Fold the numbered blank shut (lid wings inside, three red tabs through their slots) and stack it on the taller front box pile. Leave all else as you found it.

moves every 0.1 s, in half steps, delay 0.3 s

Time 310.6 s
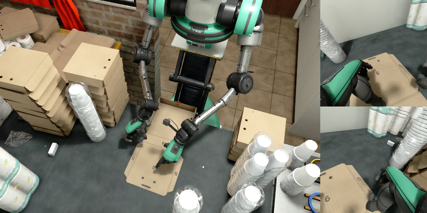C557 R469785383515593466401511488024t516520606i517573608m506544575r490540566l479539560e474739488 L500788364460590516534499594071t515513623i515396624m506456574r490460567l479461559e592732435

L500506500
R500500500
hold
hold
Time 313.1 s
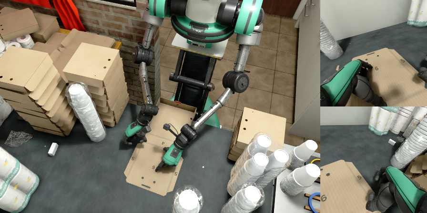C557 R469788382514595471401511487024t516520606i517573608m506544575r490540566l479539560e476737484 L500795363459590514534501594074t517515622i517396624m506456574r490460567l479461559e588732435

Lt495493502
Lt495492502
L504538505i497496498
R498510496 L504538505t494491502
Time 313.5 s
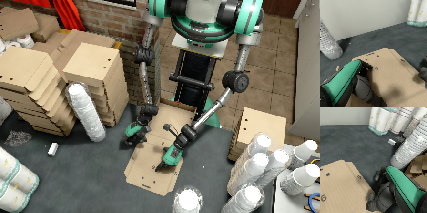C557 R469788382514595471401511487024t516520606i517573608m506544575r490540566l479539560e476737484 L500795363458590514534501594075t517516622i516395624m506456574r490460567l479461559e588732435

R498524496 Lt494490502
R498534496 Li497498499
R496536495 Lt493489503i496499499
R496528495 L504540505
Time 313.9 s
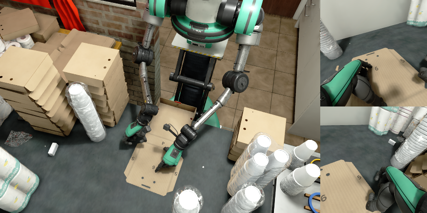C557 R469789382514595471401511487024t516520606i517573608m506544575r490540566l479539560e476737484 L500795363459590515534501594076t517515622i516393623m506456574r490460567l479461559e587732435

R498516496 Lt493489502
Li497500499
hold
Lt493489502i497501500
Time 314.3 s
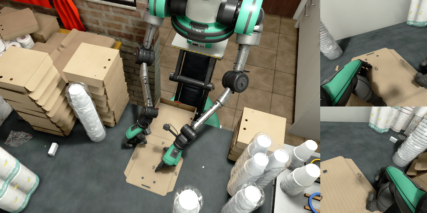C557 R469795382514595471401511487024t516520606i517573608m506544575r490540566l479539560e477737484 L500795363459590514534501594076t516515622i515393623m506456574r490460567l479461559e587732435

Lt493490502
R496504495 Li498502501
R496506492
R494508491 Lt492491501i498503500
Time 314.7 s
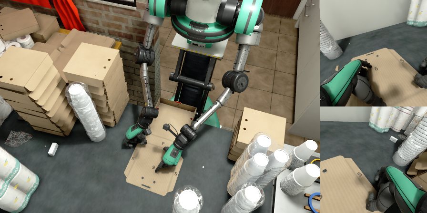C557 R469795382514595471401511487024t516520606i517573608m506544575r490540566l479539560e477737484 L500795364459590515534500594076t516515622i515392623m506456574r490460567l479461559e587731435

hold
R498504493 Li498503501
Lt491491501
hold
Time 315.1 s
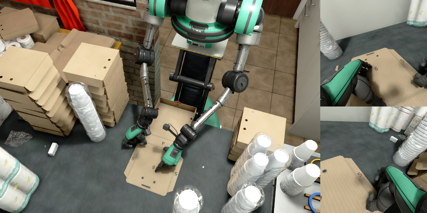C557 R468795382514595471401511487024t516520606i517573608m506544575r490540566l479539560e477737483 L499795363459590515534500594076t516515622i515393623m506456574r490460567l479461559e587731435

Lt490491501i498504501
R496508495
R496512495 Lt491492501
R498514496 Lt492492501i498505502
R498514496 Lt493492501i498506502
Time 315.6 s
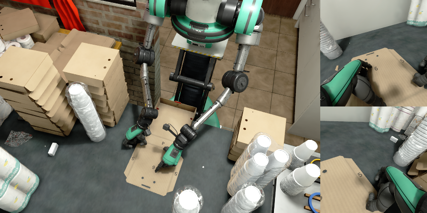C557 R468795382514595471401511487024t516520606i517573608m506544575r490540566l479539560e478737483 L499795364459590515534500594076t515515622i515392623m506456574r490460567l479461559e587732435

R498514496 Lt494492501
R499514494 Lt494492501
R499514494 Li498506502
R498514496 Lt497492501
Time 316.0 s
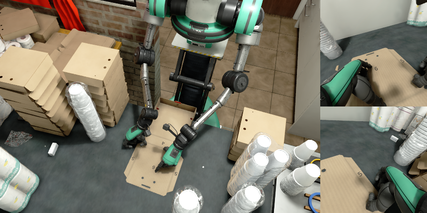C557 R468797382514595471401511487024t516520606i517573608m506544575r490540566l479539560e478737483 L499795363459590515534500594076t516515622i515393623m506456574r490460567l479461559e587732435

R498504496 Lt498492501i498507502
Ri500501501 Lt499493501i498507502
Lt496492501i498508502
hold
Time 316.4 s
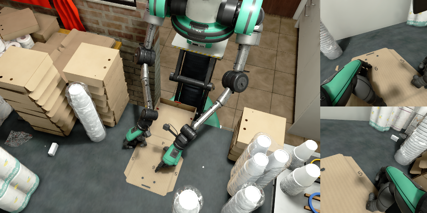C557 R468799382514595471401511487023t516520606i517573607m506544575r490540566l479539560e478737483 L500795363459590514534501594076t517515621i515393623m506456574r490460567l479461559e587732435

Lt499493502i497509503
Lt495492502
Ri499501500
Li497509502
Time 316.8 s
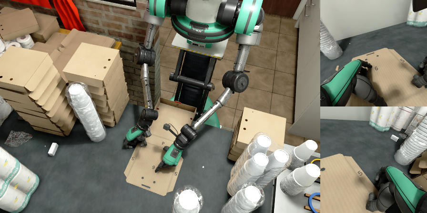C557 R468798382514595471401511487024t516520606i517573608m506544575r490540566l479539560e478737483 L500795363458590514534502594076t518515621i516392623m506456574r490460567l479461559e588732436

R502504494 L505540506
R506506492 Lt495491502
R509506492 L505542506
R509506492
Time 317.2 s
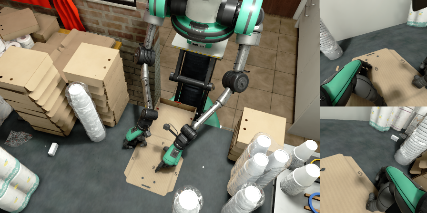C557 R468798382514595471401511487024t516520606i516574608m506544575r490540566l479539560e479737483 L500795363458590512534503594076t518516620i516394624m506456574r490460567l479461559e588732436

R507506490
R507506490
R507506490
R509506492 Li497509502
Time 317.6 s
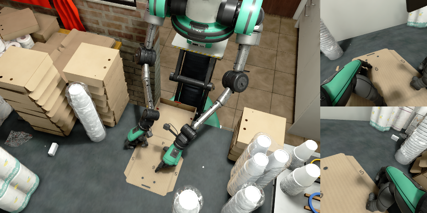C557 R470798381514595471401511487024t516520606i516574607m506544575r490540566l479539560e480737482 L499795363458590512534503594077t518517620i516394623m506456574r490460567l479461559e588732436

R509506492i500499500
R510508490 Lt495490503i497510502
R511508488 Li497511502
R498506493500500500500i500496500 Lt497490503i498512503
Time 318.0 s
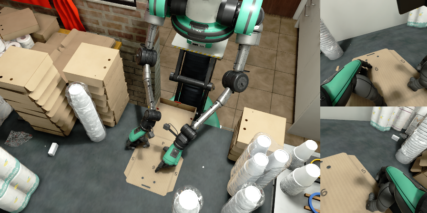C557 R472798381514595471401511488025t516520606i516576608m506544575r490540566l479539560e481737481 L499795363458590512534503594077t518517620i515394623m506456574r490460567l479461559e588732436

R496506495501500498500i500495500 Lt500490503i498514503
Ri500495500 Lt495489503i498515504
R500506493501498498500i500496500 Lt495489503
Ri500495500
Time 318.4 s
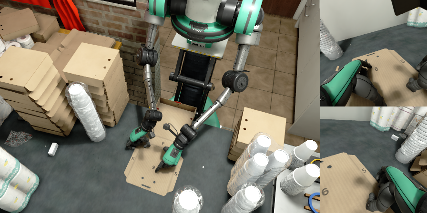C557 R472798380513595471401510488025t516520606i516576608m506544575r490540566l479539560e481737481 L499795363458590512534503594077t517517620i515394623m506456574r490460567l479461559e588732436

hold
Lt495489504
R506506492
R513506489502498497500i500496500 Lt495488504
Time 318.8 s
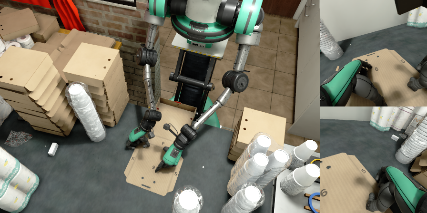C557 R472798380513595471401510488024t516520606i516575608m506544575r490540566l479539560e481737481 L499795363458590512534504594076t518517620i515395624m506456574r490460567l479461559e588732436

R516508489
R513508489i501494499
R510508490501498498500
R510506490i501492499 Lt498488503i498514503
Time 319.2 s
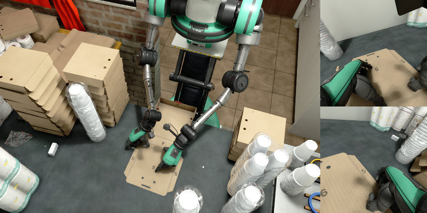C557 R472798380514595472401511488025t516520606i516576608m506544575r490540566l479539560e481736480 L499795363458590512534503594077t517517621i515395624m506456574r490460567l479461559e587732435

R510504490 Lt497488503
R511502488i501491498 Lt495489502
R511502488i501490498 Lt496490502
R511500488
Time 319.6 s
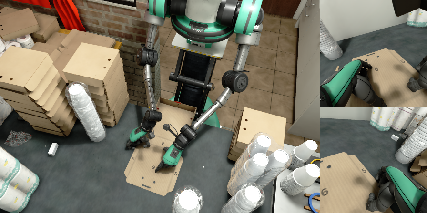C557 R472798380513595472401511489025t516520606i516577608m506544575r490540566l479539560e482736480 L499795363458590513534502594077t517517621i515395624m506456574r490460567l479461559e587732435

R511498488i502488497
R511496488
R511496488i502487496 Lt496491501
R512496487i502486495
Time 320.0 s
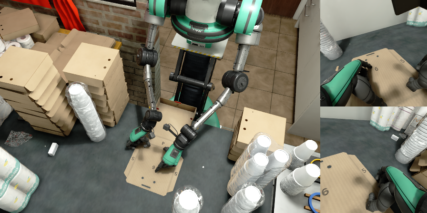C557 R473798380514595472401511489026t516520606i516578609m506544575r490540566l479539560e482736480 L500795363459590514535502594076t517516621i515394623m506456574r490460567l479461559e587732435

R514498488
R514496488i503485495
R517496487i503485495
R518496486i503484494
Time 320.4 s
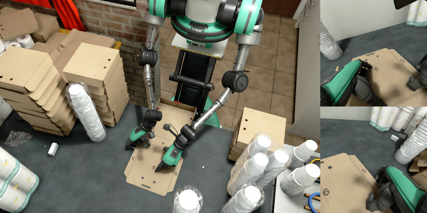C557 R473797380514595473401511489026t516520606i516577609m506544575r490540566l479539560e482736480 L500795363459590514535502594077t517517621i515394624m506456574r490460567l479461559e587731435

R514494488
R505490494
R482494501500498497500i500500501 Lt495490502
R465502507499500494500i498509504
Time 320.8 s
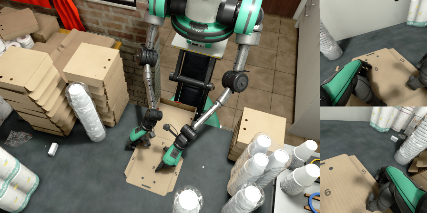C557 R474794380514595472401511489023t516520606i517572606m506544575r490540566l479539560e482736480 L500795363459590514535501594076t517517621i515394624m506456574r490460567l479461559e587731435

R468518506497500490500i498511504
R482532501497500488500
R498534496497500488500
R508522493 Lt495489502i497515503
